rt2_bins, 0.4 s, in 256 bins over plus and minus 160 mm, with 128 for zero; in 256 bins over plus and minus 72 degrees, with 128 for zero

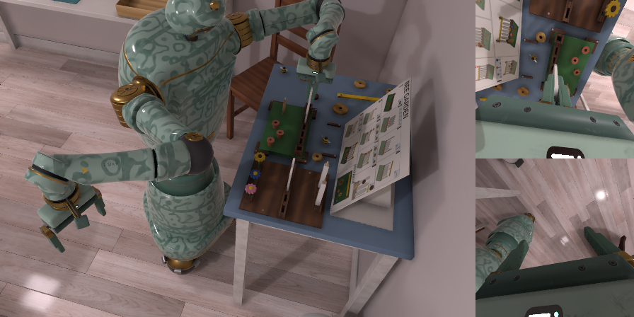R 241 -565 227, 0 0 -100, 0 -100 0, 110. L 427 190 218, 1 -1 -100, -93 -37 -1, 5. Base. Camera 799 -743 1038, -37 54 -76, 80 59 3

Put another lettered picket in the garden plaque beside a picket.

0 128 128 128 128 128 128 0 117 157 80 128 128 128 255 128 128 128
